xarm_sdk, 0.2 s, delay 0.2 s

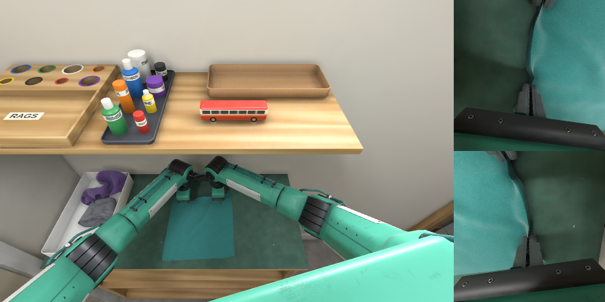R 601 -100 853, 1 1 -100, 98 -20 1, 3. L 622 32 853, 1 1 -100, -98 20 0, 3. Base. Camera 132 -19 1690, 64 -16 -75, -24 -97 0
right.set_servo_cartesian([601.0, -99.6, 853.5, 179.4, -0.5, 78.7])
right.set_gripper_position(21)
left.set_servo_cartesian([621.6, 31.8, 853.3, -179.8, 0.9, -101.8])
left.set_gripper_position(21)
base.move(0.0, 0.0, 0.0)

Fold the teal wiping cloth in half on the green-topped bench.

right.set_servo_cartesian([597.3, -99.6, 857.2, 179.9, -0.6, 79.2])
right.set_gripper_position(41)
left.set_servo_cartesian([618.0, 32.7, 857.1, -180.0, 0.9, -101.7])
left.set_gripper_position(40)
base.move(-0.1, 0.0, 0.0)
